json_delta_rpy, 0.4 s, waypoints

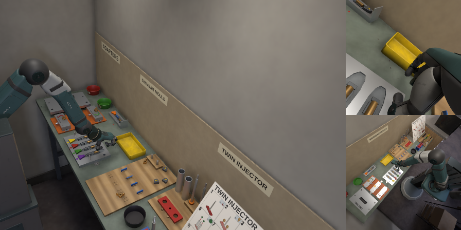R 96 -533 48, 7 -4 -100, -5 -100 4, 25, tips 16 19 106, 16 75 108, 6 43 73. Base. Camera -945 -65 1069, 62 -54 -57, -59 -80 12

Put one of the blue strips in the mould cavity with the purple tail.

{"arm": {"position": {"x": -167.5, "y": -19.2, "z": 12.6}, "rotation": {"roll": 2.7, "pitch": 13.7, "yaw": 1.8}, "grip": 0.27, "thumb": {"thumb_x": -0.3, "thumb_y": -0.4, "thumb_z": 0.1}, "index": {"index_x": 0.2, "index_y": 0.3, "index_z": -0.1}, "middle": {"middle_x": 0.0, "middle_y": 0.0, "middle_z": 0.5}}, "base": {"forward": -0.1, "left": 0.0, "turn_left": 0.0}}
